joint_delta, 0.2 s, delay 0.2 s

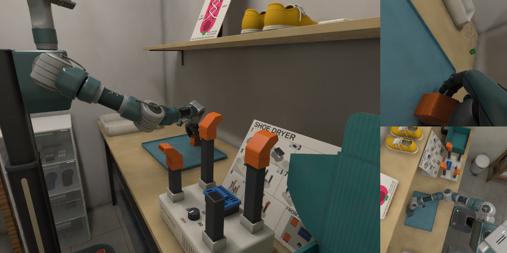R joints 58 11 -57 48 80 -54 -81, 693 29 57, 36 1 -93, -3 100 0, 58, tips 15 10 125, 24 83 125, 6 83 125, -10 40 66, -22 40 59. Torso joints 752. Base. Camera 93 -1032 497, 45 84 -30, 88 -48 -1

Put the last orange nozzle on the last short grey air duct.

R500499500497500501499494t500505500i500494500m500495500r500500499l500500500 B500500500
